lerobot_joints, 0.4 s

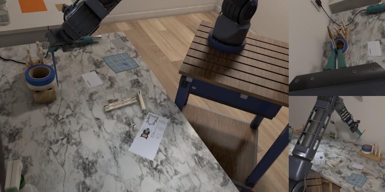R joints -54 43 6 82 -57 54 -57, 733 599 1005, 65 -13 -75, -43 -88 -22, 8. Camera 211 1262 1565, 17 -71 -69, -93 -34 11
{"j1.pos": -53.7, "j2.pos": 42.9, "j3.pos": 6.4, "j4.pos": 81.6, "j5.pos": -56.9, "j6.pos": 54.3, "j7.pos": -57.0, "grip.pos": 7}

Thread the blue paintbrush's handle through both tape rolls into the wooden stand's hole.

{"j1.pos": -60.2, "j2.pos": 44.3, "j3.pos": -4.7, "j4.pos": 86.3, "j5.pos": -82.5, "j6.pos": 51.4, "j7.pos": -55.4, "grip.pos": 0}
